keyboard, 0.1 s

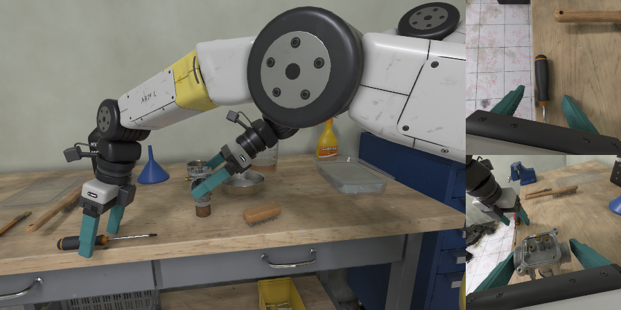R -96 231 598, -81 57 -11, -14 0 99, 104. L -290 299 477, -34 94 2, 15 3 99, 76. Camera 1196, -1 26 97, 100 3 0

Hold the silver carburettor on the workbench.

R> x40 L> w1 x40
